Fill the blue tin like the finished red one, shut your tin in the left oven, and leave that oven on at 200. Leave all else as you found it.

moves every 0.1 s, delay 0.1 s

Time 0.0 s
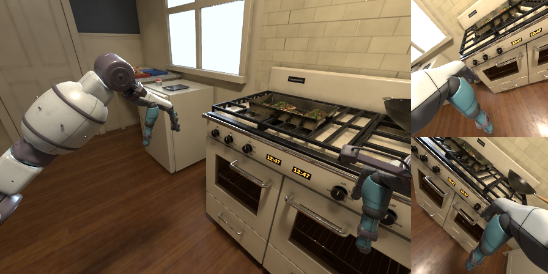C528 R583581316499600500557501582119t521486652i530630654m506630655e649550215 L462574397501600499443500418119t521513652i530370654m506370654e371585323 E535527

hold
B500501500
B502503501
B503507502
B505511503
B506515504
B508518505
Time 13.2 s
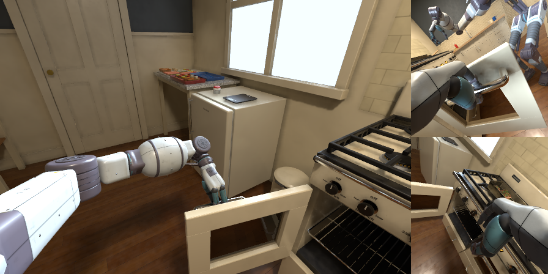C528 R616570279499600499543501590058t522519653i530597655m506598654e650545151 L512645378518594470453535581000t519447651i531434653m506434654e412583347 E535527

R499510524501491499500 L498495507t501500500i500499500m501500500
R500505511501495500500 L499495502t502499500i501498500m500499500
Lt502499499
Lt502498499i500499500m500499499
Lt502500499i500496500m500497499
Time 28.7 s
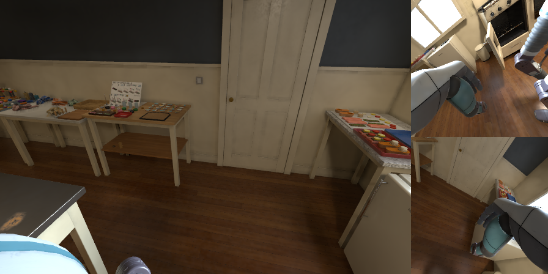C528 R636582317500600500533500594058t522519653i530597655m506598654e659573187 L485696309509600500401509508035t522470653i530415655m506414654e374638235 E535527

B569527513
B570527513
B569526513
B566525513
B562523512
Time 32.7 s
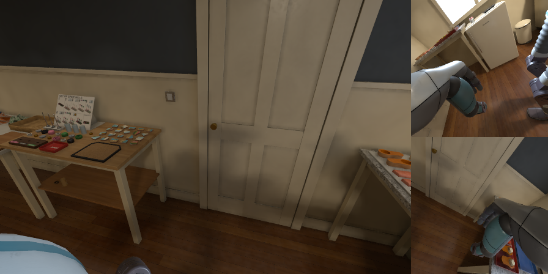C528 R636582317500600500533500594058t522519653i530597655m506598654e657573187 L485696308509600499401509508035t522470653i530415655m506414654e372638234 E535527

B582503497
B581503498
B580502498
B579502498
B578502497
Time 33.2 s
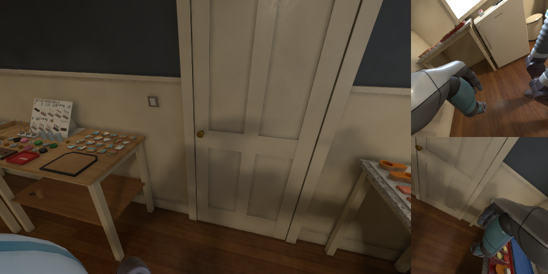C528 R636582317500600500533500594058t522519653i530597655m506598654e657573187 L485696308509600499401509508035t522470653i530415655m506414654e372638234 E535527

B577502497
B575502497
B572503498
B569503498
B567502498
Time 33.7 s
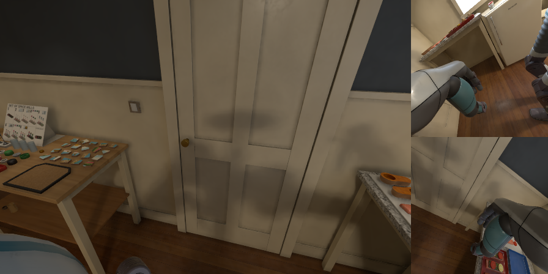C528 R636582317500600500533500594058t522519653i530597655m506598654e657573187 L485696308508600499401508508035t522470653i530415655m506414654e372638234 E535527

B564501498
B561502498
B558502498
B555502498
B551501499
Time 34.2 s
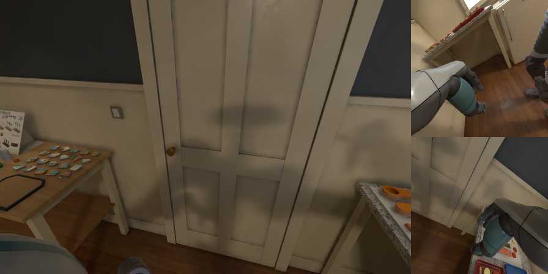C528 R636582317500600500533500594058t522519653i530597655m506598654e659573190 L485696308508600499401508508035t522470653i530415655m506414654e374638237 E535527

B546501499
B542501499
B538501498
B534501499
B530501499
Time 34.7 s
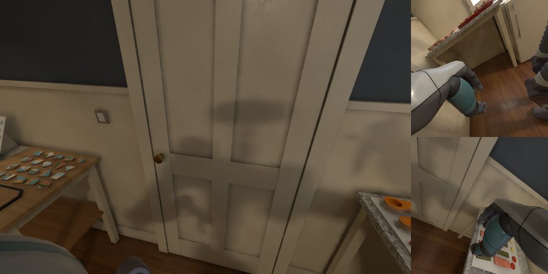C528 R636582317500600500533500594058t522519653i530597655m506598654e659573190 L485696308508600499401509508035t522470653i530415655m506414654e374638237 E535527

B526501500
B521501499
B516501499
B511501499
hold
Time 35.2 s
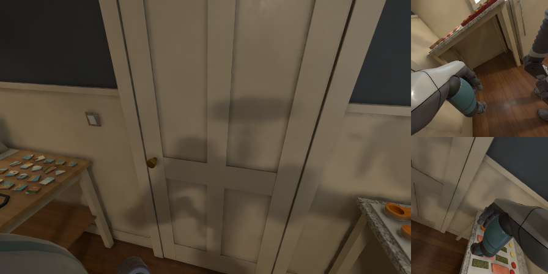C528 R636582317500600500533500594058t522519653i530597655m506598654e659573190 L485696308508600499401509508035t522470653i530415655m506414654e374638237 E535527

hold
hold
hold
hold
hold
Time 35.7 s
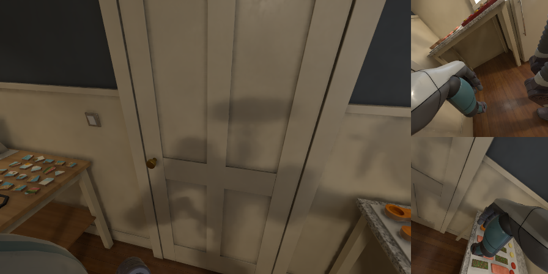C528 R636582317500600500533500594058t522519653i530597655m506598654e660573191 L485696308509600500401509508035t522470653i530415655m506414654e375638238 E535527

hold
B504501496
B512504489
B523508479
B533511470
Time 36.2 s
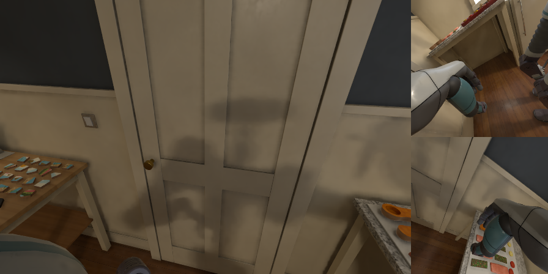C528 R636581317500600501533499594058t522519653i530597655m506598654e660573192 L485696309509600500401509508035t522470653i530415655m506414654e375638237 E535527

B543513462
B551516455
B558518449
B564519444
B568519440
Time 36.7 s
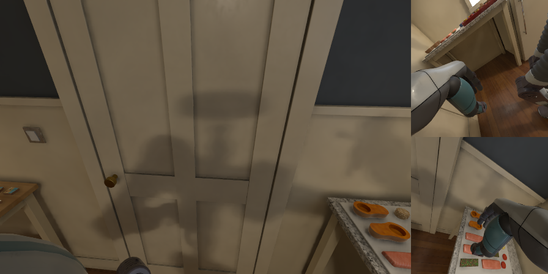C528 R636582317500600500533500594058t522519653i530597655m506598654e659573191 L485696308509600500401509508035t522470653i530415655m506414654e374638232 E535527

B570520438
B571520437
B571520437
B569519439
B564518443
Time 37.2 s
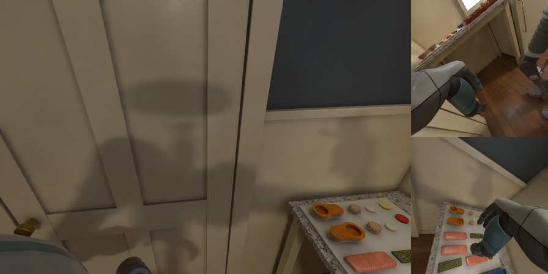C528 R636582317500600500533500594058t522519653i530597655m506598654e659573190 L485696308509600499401509508035t522470653i530415655m506414654e373638231 E535527

B558517448
B552516454
B544514460
B535511468
B525508477
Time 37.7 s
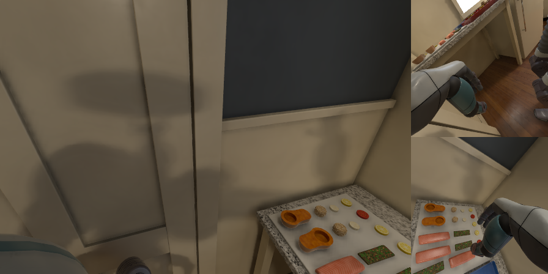C528 R636582316500600500533500594058t522519653i530597655m506598654e659573190 L485696308508600499401508508035t522470653i530415655m506414654e374638234 E535527

B515505487
hold
hold
hold
hold
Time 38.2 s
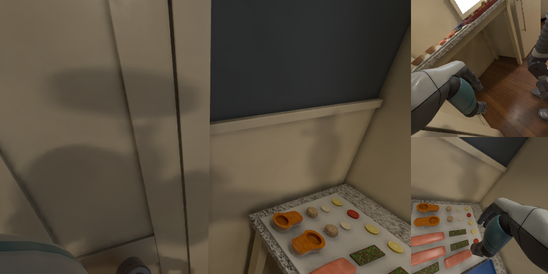C528 R636582317500600500533500594058t522519653i530597655m506598654e659573191 L485696308509600499401509508035t522470653i530415655m506414654e374638238 E535527

hold
hold
hold
hold
hold
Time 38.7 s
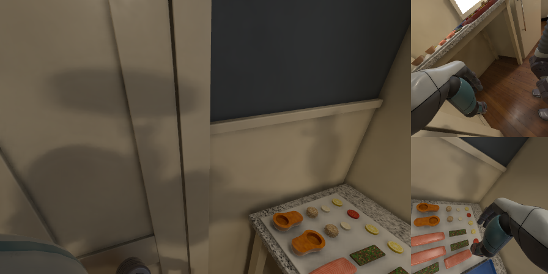C528 R636582317500600500533500594058t522519653i530597655m506598654e659573190 L485696308509600499401509508035t522470653i530415655m506414654e374638237 E535527

E495501
E477507
E446517
E411528
E379538
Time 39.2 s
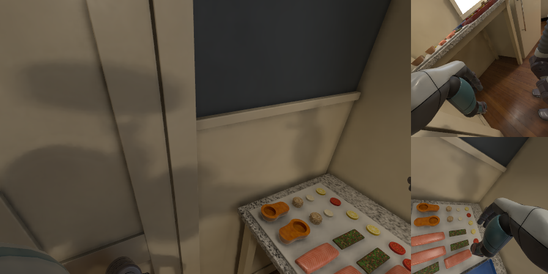C530 R626581331500600500523500597058t522519653i530597655m506598654e662572208 L476696306509600500400509497035t522470653i530415655m506414654e374637224 E529529

E358544
E351546
E358544
E379538
E412528
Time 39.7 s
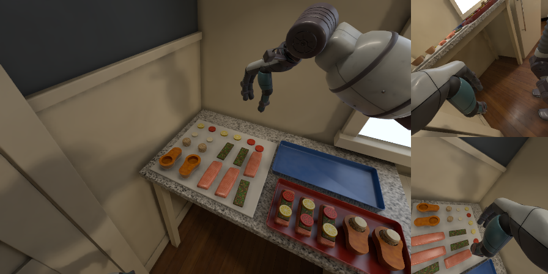C542 R530576388500600500455500589058t522519653i530597655m506598654e637567317 L431691273506600506425509434035t522470653i530415655m506414654e406632144 E489542

hold
hold
hold
hold
hold
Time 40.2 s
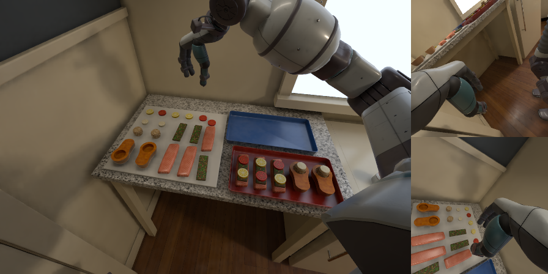C546 R492575391500600500435500576058t522519653i530597655m506598654e612566347 L423689256505600507443509418035t522470653i530415655m506414654e428631125 E475546

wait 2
R492509496500497500500t500497500i500503500m500503500
R482520492500494500500
R471532487500490500500
R465538484500488500500
R460543482500486500500
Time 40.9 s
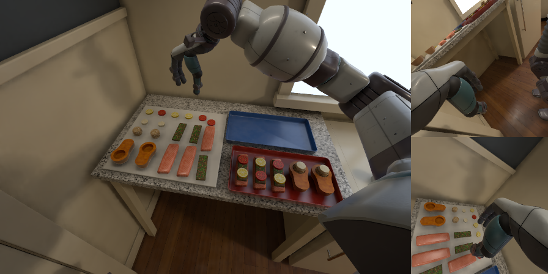C546 R484583387500600500428500569063t521516653i530600655m506600654e609569348 L423689255505600507443509418035t522470653i530415655m506414654e428631124 E475546

R459545481500486500500
R458545481500485500500
R458546480500485500500
R458546480500485501500e474523502
R459545480500486501500
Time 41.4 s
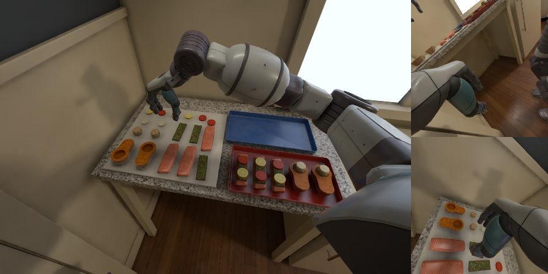C546 R463606377501600500413501549064t521516653i530600655m506600654e597582350 L423689256505600507443509418035t522470653i530415655m506414654e428631125 E475546

R459545480500486501500
R459546481500486500500
R461543482501486500500
R464538484501487501500
R472531486500490501500
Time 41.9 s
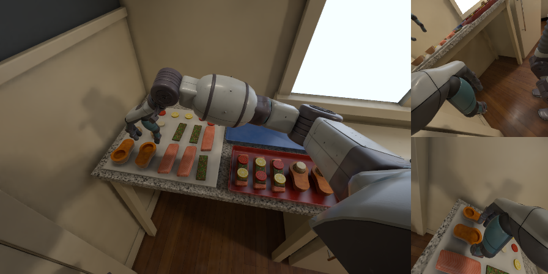C547 R443628367501600500404501527064t521516653i530600655m506600654e581593350 L423689256505600507443509418035t522470653i530415655m506414654e428631124 E475546

R480522490500493501500
R490511495500496500500
hold
R500500500
hold
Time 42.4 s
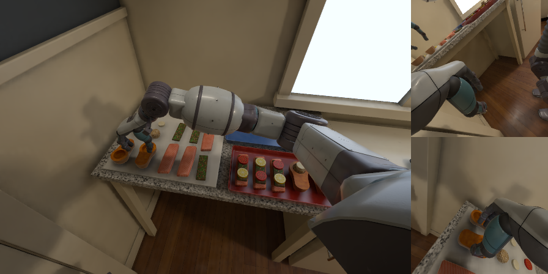C546 R436635364500600500402500518064t521516653i530600655m506600654e574598349 L423689256505600507443509418035t522470653i530415655m506414654e428631125 E475546

hold
hold
hold
R499500500
hold
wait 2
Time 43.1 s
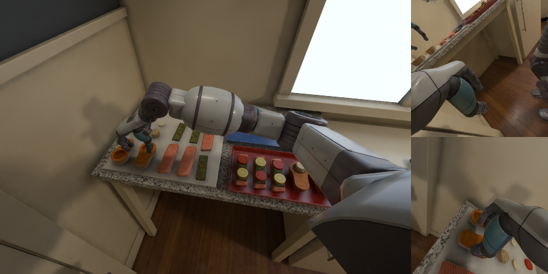C546 R436635364500600500402500518064t521516653i530600655m506600654e574599349 L423689256505600507443509418035t522470653i530415655m506414654e428631124 E475546

R501509501500501500500
R502518501500502500500
R503525501500503500500
R502522501500503500500e505507495
R502518500
R501514500500501500500
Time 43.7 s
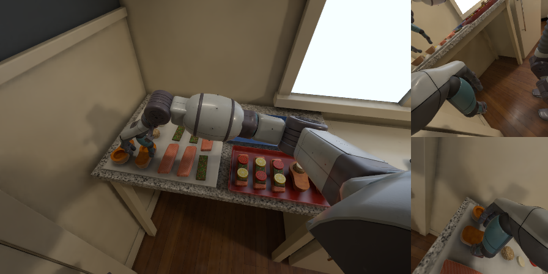C546 R437643364500600500402500521064t521516653i530600655m506600654e575602347 L423689256505600507443509418035t522470653i530415655m506414654e428631124 E475546

R501511500
R500510500
R500506500
hold
hold
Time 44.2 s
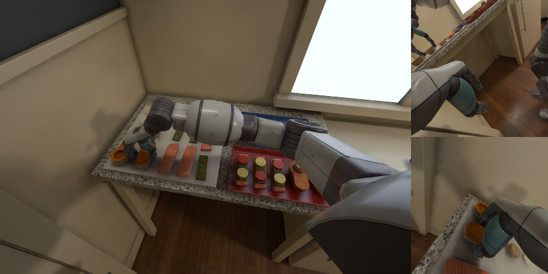C546 R437649364500600500402500522064t521516653i530600655m506600654e575604346 L423689256505600507443509418035t522470653i530415655m506414654e428631125 E475546

Rt500503500i500498500m500499500
Rt500506500i500495500m500495500
Ri500495500
Rt500504500i500495500m500495500
Rt500504500i500495500m500495500
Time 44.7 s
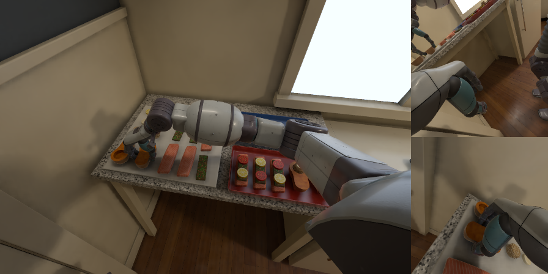C546 R437649364500600500402500522054t522521653i530596655m506596654e575604346 L423689256505600507443509418035t522470653i530415655m506414654e428631125 E475546

Ri500495500m500496500
Rt500498500i500495500m500500501
Ri500498500m500501500
Rt500504500m500499500
Rt500509499i500496499m500497499
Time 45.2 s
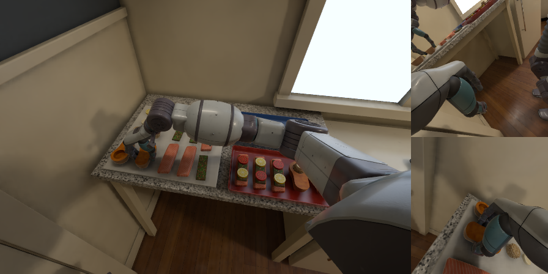C546 R437649364500600500402500522052t522520653i530590655m506594655e575604346 L423689256505600507443509418035t522470653i530415655m506414654e428631125 E475546

Rt500511499i500494499m500496499
hold
Rt501510499i500493499m500496499
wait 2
R500493500
R500485500
R500473500
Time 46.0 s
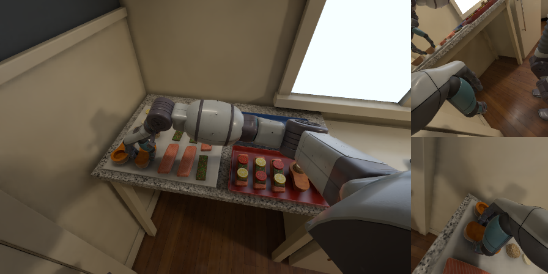C547 R437648364500600500402500522048t522523653i530590655m506593654e575604346 L423689255505600507443509418035t522470653i530415655m506414654e428631124 E475546

R502466500
R514463503
R530468506500500500500
R547481510
R558493511e555483490
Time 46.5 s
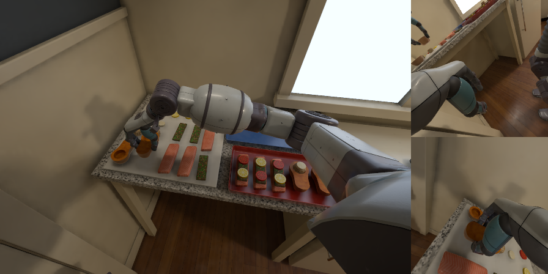C546 R445632366500600500402500522048t522523653i530590655m506593654e580597349 L423689256505600507443509418035t522470653i530415655m506414654e429631125 E475546

R566501512e561482485
R568500513500499500500e563480481
R568502513e561479478
R568501513
R568501513
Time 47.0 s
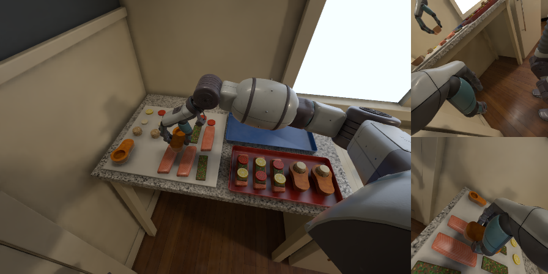C547 R477632372499600501402499521048t522523653i530590655m506593654e609588341 L423689255505600507443509418035t522470653i530415655m506414654e428631124 E475546

R568501513
R568501514499499499500
R569502514
R568501514
R568502512
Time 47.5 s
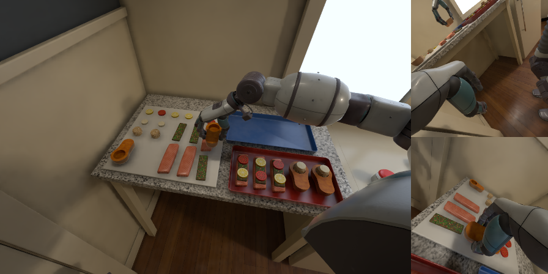C547 R511633379500600500402500520048t522523653i530590655m506593654e635574326 L423689255505600507443509418035t522470653i530415655m506414654e428631124 E475546

R568501513
R568501513500499499500
R568501513
R568501513
R568501513
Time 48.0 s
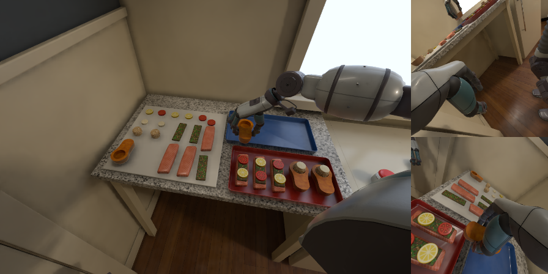C546 R544634386500600500402500520048t522523653i530590655m506593654e652557312 L423689255505600507443509418035t522470653i530415655m506414654e428631124 E475546

R567501513
R568501513
R568502513500499500500
R568501513
R567501512500499499500
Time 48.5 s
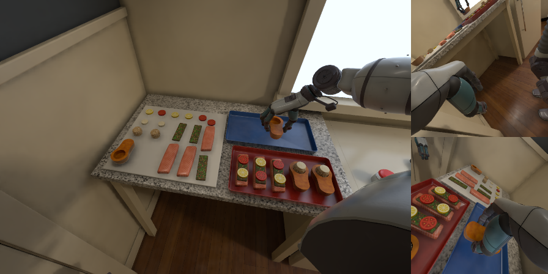C546 R578634393499600500402499519048t522523653i530590655m506593654e659542302 L423689255505600507443509418035t522470653i530415655m506414654e428631124 E475546

R564500512
R559502511
R548501509
R535501506
R518500503
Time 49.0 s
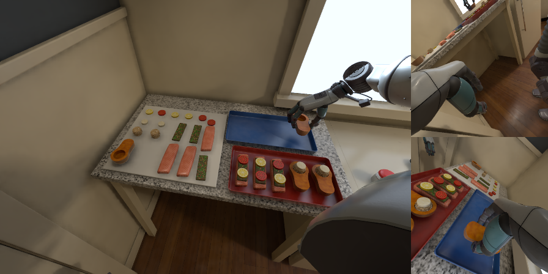C547 R607635398499600500402499519048t522523653i530590655m506592654e660536298 L423689255505600507443509418035t522470653i530415655m506414654e428631124 E475546

R506500501
R500499500
hold
hold
R498510500
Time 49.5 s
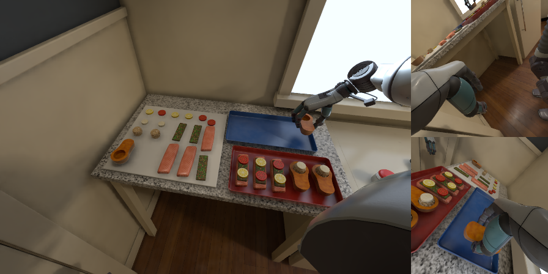C546 R610635399500600500402500519048t522523653i530590655m506592654e660536298 L423689255505600507443509418035t522470653i530415655m506414654e428631124 E475546

R497519501
R496523500
R498517502
R499514500
R499512499
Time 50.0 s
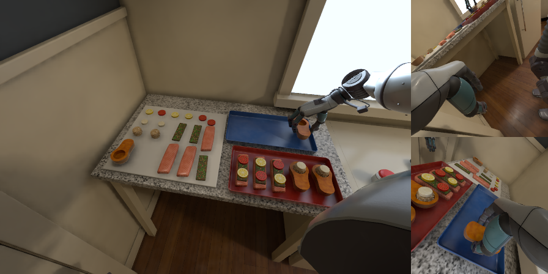C547 R609643399500600500402500519048t522523653i530590655m506592654e659540300 L423689255505600507443509418035t522470653i530415655m506414654e428631124 E475546

R500511499
R500511500t500507499i500495499m500497500
R500512500t500502500i500498500m500499500
R500511500t500499500i500501500m500501500
R500507500
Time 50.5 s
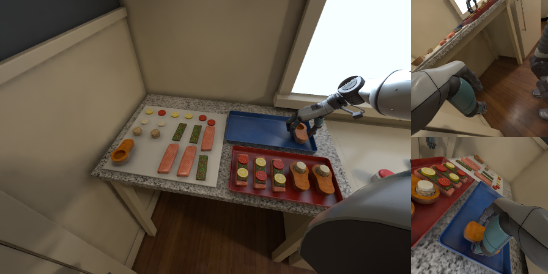C546 R609649399500600500402500519049t522522653i530590655m506593655e659543302 L423689255505600507443509418035t522470653i530415655m506414654e428631124 E475546

Ri500501500m500501500
Rt500499500i500501500m500501500
hold
R500500500
Rt500498500i500502500m500502500
Rm500501500
Rt500499500i500503500
Rt500501500
R500495500
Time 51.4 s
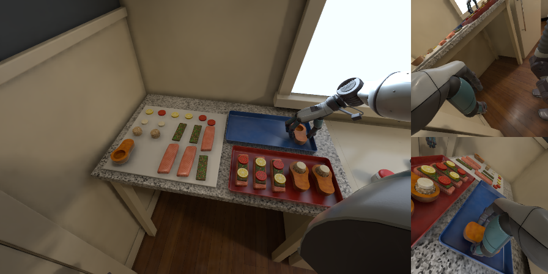C546 R609651399500600500402500519056t521519654i530595655m506596655e658544302 L423689255505600507443509418035t522470653i530415655m506414654e428631124 E475546

R500486500
R499474500
R497465499
R486466496
R469475492
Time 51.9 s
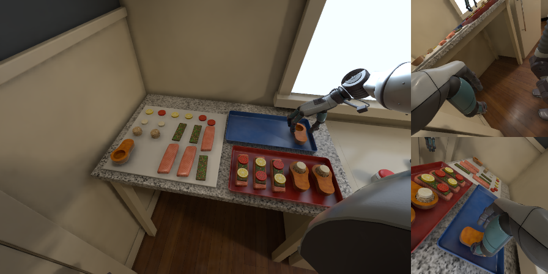C547 R608640399500600501402500519055t521520654i530595655m506596655e659540300 L423689255505600507443509418035t522470653i530415655m506414654e428631124 E475546

R452489487t500498500i500502500m500502500e501500498 Le500500500
R442497485
R438501483i500502500
R437502482
R436502482
